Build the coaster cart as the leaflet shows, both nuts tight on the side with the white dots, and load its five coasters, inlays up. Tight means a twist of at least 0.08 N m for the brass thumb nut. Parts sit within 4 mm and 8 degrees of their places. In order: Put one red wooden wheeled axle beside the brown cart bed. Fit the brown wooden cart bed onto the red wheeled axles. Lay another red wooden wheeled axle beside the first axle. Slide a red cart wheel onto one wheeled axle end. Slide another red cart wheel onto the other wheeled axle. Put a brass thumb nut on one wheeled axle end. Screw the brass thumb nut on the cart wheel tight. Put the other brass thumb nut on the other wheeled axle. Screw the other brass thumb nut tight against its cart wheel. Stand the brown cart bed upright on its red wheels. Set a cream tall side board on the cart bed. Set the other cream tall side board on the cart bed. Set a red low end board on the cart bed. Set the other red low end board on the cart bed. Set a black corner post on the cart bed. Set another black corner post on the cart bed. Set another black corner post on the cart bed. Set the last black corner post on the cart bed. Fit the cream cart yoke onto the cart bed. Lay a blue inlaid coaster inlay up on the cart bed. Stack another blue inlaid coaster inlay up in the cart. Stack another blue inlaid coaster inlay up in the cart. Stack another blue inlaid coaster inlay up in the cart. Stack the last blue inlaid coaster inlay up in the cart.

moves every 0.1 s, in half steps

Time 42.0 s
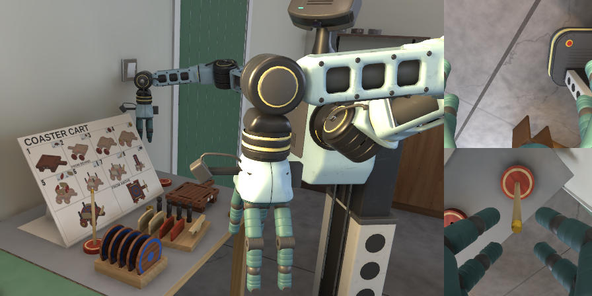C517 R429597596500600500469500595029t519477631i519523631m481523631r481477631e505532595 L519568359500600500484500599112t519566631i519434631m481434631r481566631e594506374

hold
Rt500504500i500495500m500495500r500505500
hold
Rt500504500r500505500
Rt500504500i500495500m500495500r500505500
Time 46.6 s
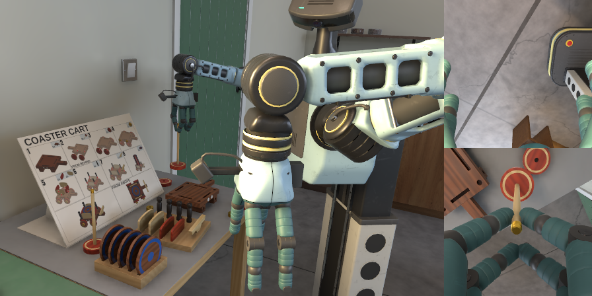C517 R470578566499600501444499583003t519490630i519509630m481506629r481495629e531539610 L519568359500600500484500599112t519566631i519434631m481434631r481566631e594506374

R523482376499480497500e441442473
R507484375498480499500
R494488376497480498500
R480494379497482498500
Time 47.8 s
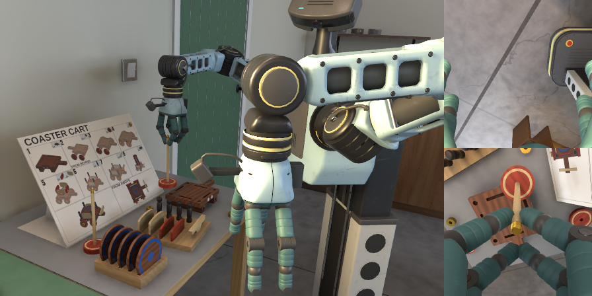C517 R466578526500600500427500569003t519490630i519509630m481506629r481495629e505520591 L519568359500600500484500599112t519566631i519434631m481434631r481566631e594506374

R502498501499500502500
hold
R502498501 B498499495
B494497481
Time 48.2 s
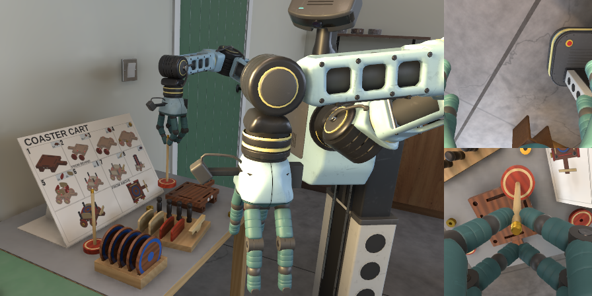C517 R466578526500600500428500569003t519490630i519509630m481506629r481495629e506520592 L518568359500600500484500599112t519566631i519434631m481434631r481566631e594506374

B489494463
B485492451
B484492451
B488493462
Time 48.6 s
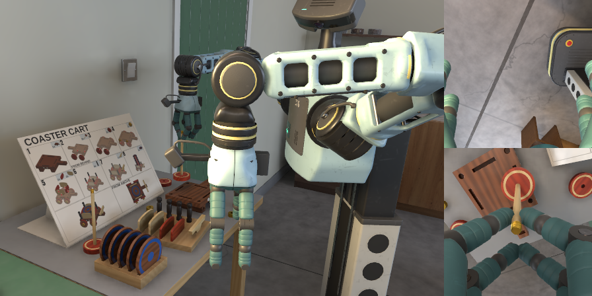C517 R476578541500600500436500576003t519490630i519509630m481506629r481495629e525520604 L509568370500600500495500600112t519566631i519434631m481434631r481566631e585506377

B494496479
B496497486
B494493476
B490486459
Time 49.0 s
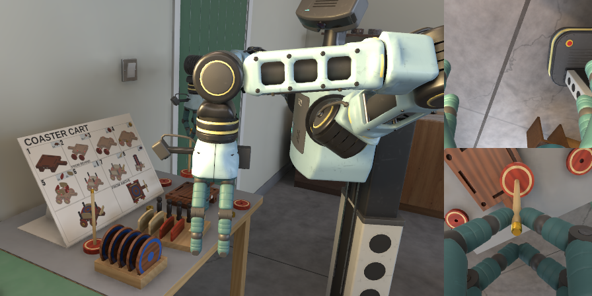C517 R483578552500600500442500582003t519490630i519509630m481506629r481495629e535520609 L502569378500600500503499600112t519566631i519434631m481434631r481566631e579506379

B487483449
B486483450
B489487462
B495493480
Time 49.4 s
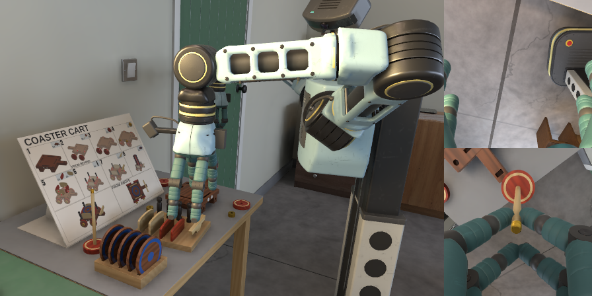C517 R499578574499600499454500589003t519490630i519509630m481506629r481495629e557520622 L494567399500600499517501599112t519566631i519434631m481434631r481566631e569506388

hold
hold
hold
hold
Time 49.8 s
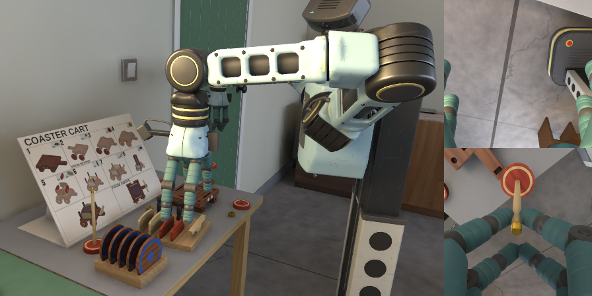C517 R498578573500600500455500589003t519490630i519509630m481506629r481495629e558520622 L492568399500600500518500598112t519566631i519434631m481434631r481566631e568506388

hold
hold
hold
hold
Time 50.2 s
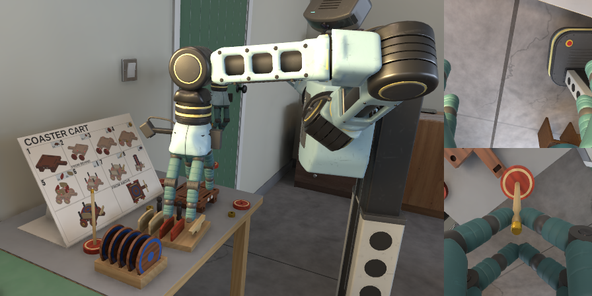C517 R499578574500600500455500589003t519490630i519509630m481506629r481495629e558520622 L493568399500600500518500598112t519566631i519434631m481434631r481566631e568506388

R517498485500498500500
R535500468500494500500
R554518447500490500500
R566542433500486500500
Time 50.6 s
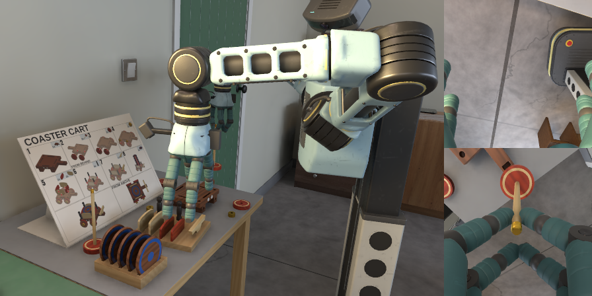C517 R504579569500600500452500588003t519490630i519509630m481506629r481495629e559520622 L493568399500600500518500598112t519566631i519434631m481434631r481566631e568506388

R570560427500486500500
R567568432498486499500
R554564445498488499500e473506489
R540556462498490499500e476504489
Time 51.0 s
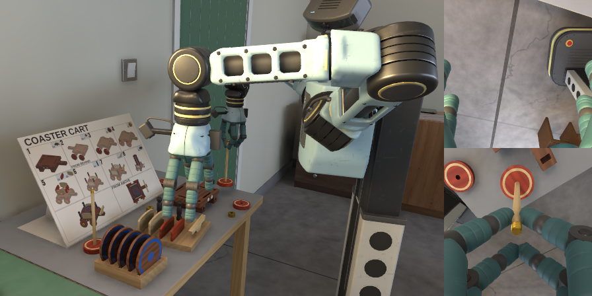C517 R514590557500600501445499584003t519490630i519509630m481506629r481495629e555521621 L493568399500600500518500598112t519566631i519434631m481434631r481566631e568506388

R523536479
hold
hold
hold
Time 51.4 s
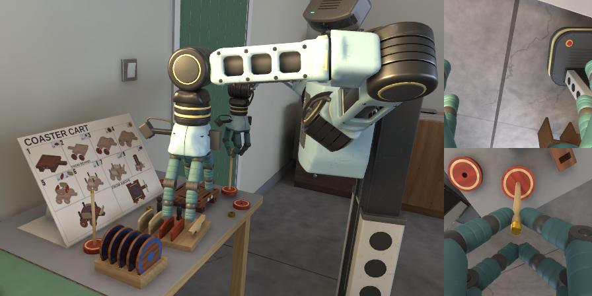C517 R517594555500600501443499582003t519490630i519509630m481506629r481495629e553522620 L493568399500600500518500598112t519566631i519434631m481434631r481566631e568506388

hold
hold
hold
R502500501
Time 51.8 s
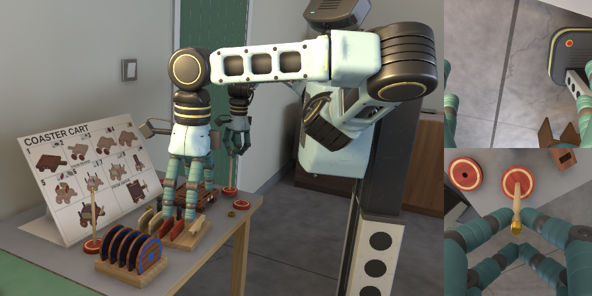C517 R517594555500600500443500582003t519490630i519509630m481506629r481495629e553522620 L493568399500600500518500598112t519566631i519434631m481434631r481566631e568506388

R501500503
hold
hold
hold
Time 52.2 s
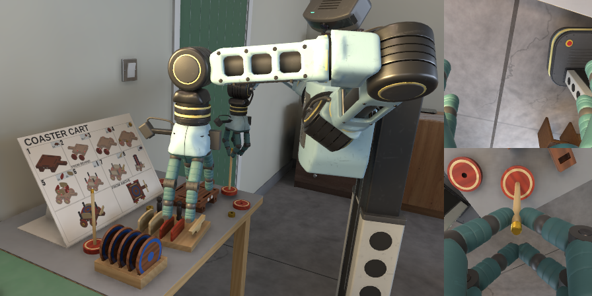C517 R517594555500600500443500582003t519490630i519509630m481506629r481495629e553522620 L493568399500600500518500598112t519566631i519434631m481434631r481566631e568506388

R503508499
R503516499
R503520499
R503518502
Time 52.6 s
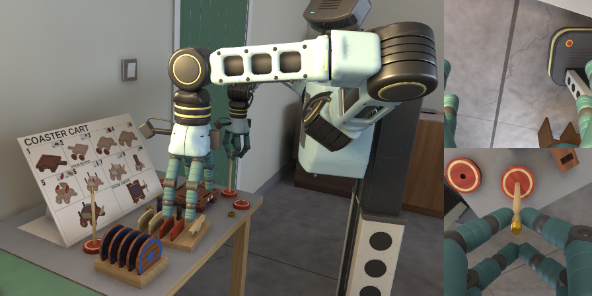C517 R517597555500600500443500582003t519490630i519509630m481506629r481495629e552523620 L493568399500600500518500598112t519566631i519434631m481434631r481566631e568506388

hold
R502504501
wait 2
Rt500506497i500491496m500493496r500507496
Rt500502499i500497499m500497499r500503499
Rt500499500i500501500m500501500r500499500
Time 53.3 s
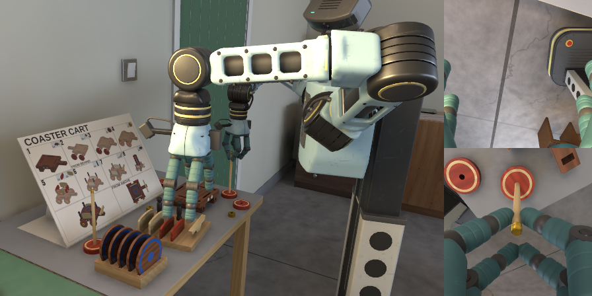C517 R517598555500600500443500582004t519489630i519509630m481507629r481494630e552523620 L493568399500600500518500598112t519566631i519434631m481434631r481566631e568506388

Rt500497500i500503500m500503500r500497500
Rt500495500i500505500m500505500r500495500
Rt500487501i500514500m500513501r500486501
Rt500490501i500512500m500513501r500486501
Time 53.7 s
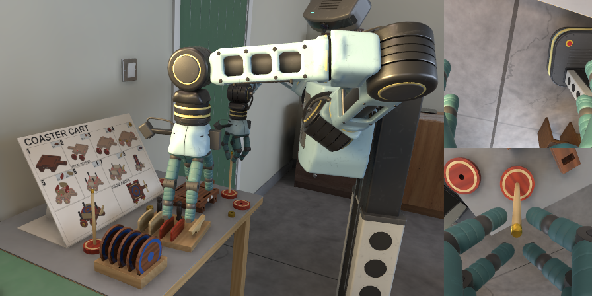C517 R517598555500600500443500582021t519480631i519518631m481515630r481486630e552523620 L493568399500600500518500598112t519566631i519434631m481434631r481566631e568506388

Ri500508500m500510501r500489501
Rm500506501
Rr500497500
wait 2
R503476502
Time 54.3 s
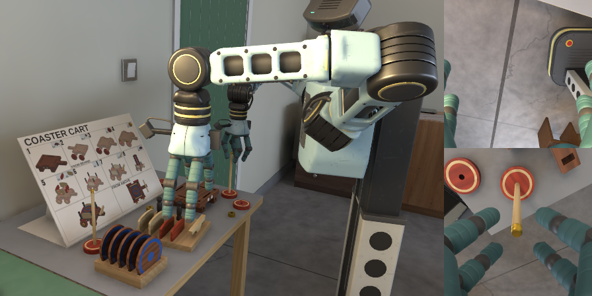C517 R517598555500600500443500582029t519477631i519523631m481523631r481477631e552523620 L493568399500600500518500598112t519566631i519434631m481434631r481566631e568506388

R502450501
R502430501
R502424501498502499500
R502430501498512499500e517474499
